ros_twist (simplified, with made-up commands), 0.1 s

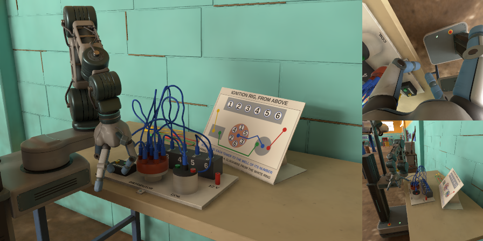R 168 -213 112, 14 7 -99, -43 90 0, 22, tips 0 -21 158, 124 0 138, 0 21 157, -124 0 138. Base. Camera -455 -994 529, 73 62 -27, 64 -77 -2

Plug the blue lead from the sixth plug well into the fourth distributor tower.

twist: {linear: {x: 0.006, y: -0.074, z: 0.008}, angular: {x: -0.20, y: 0.26, z: -0.04}}
gripper: {position: 0.016}
thumb: {thumb_x: 0.000, thumb_y: 0.066, thumb_z: -0.001}
index: {index_x: 0.000, index_y: 0.000, index_z: 0.000}
middle: {middle_x: 0.000, middle_y: -0.049, middle_z: 0.000}
ring: {ring_x: -0.042, ring_y: 0.000, ring_z: -0.035}
cmd_vel: {linear: {x: 0.000, y: 0.000}, angular: {z: 0.00}}
